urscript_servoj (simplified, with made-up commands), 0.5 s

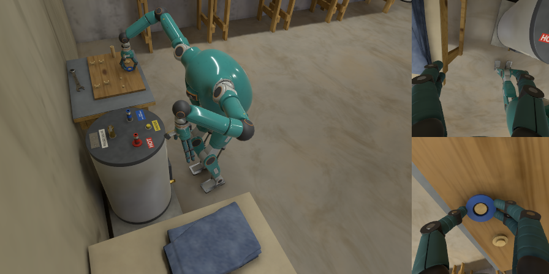R joints 68 123 -75 97 117 -58 21, 342 -616 820, 0 -1 -100, 84 -54 1, 46, tips 0 -32 145, 12 31 146, -12 32 146. L joints 67 98 -10 102 -74 115 -59, 423 428 1027, -1 -1 -100, 1 -100 1, 126, tips 0 75 145, 12 -74 147, -12 -74 147. Torso joints 378. Base. Camera 780 1202 2001, -36 -58 -73, -87 50 3
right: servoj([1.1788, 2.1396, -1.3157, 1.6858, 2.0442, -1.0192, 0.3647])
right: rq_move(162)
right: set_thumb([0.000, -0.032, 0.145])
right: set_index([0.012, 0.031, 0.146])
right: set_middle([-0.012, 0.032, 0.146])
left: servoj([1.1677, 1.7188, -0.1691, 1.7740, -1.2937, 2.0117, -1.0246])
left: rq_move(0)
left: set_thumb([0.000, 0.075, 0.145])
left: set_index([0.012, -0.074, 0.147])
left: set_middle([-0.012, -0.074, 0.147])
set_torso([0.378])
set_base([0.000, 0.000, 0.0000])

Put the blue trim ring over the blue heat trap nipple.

right: servoj([1.2270, 2.1665, -1.3118, 1.6888, 2.0444, -1.0766, 0.2493])
right: rq_move(192)
right: set_thumb([0.000, -0.020, 0.142])
right: set_index([0.012, 0.020, 0.144])
right: set_middle([-0.012, 0.022, 0.145])
left: servoj([1.1636, 1.7198, -0.1684, 1.7748, -1.2934, 2.0090, -1.0254])
